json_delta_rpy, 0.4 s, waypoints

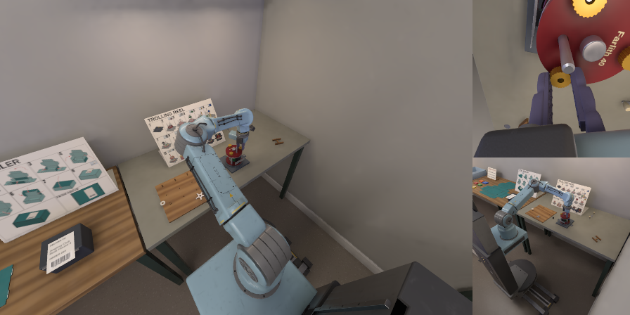R 531 -313 917, 0 0 -100, 90 43 0, 19. Base. Camera 5 135 1512, 57 -44 -70, -61 -79 0

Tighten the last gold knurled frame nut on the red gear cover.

{"arm": {"position": {"x": -1.0, "y": 4.2, "z": 0.0}, "rotation": {"roll": 0.1, "pitch": 0.0, "yaw": -31.3}, "grip": 0.13}, "base": {"forward": 0.1, "left": -0.5, "turn_left": 0.0}}
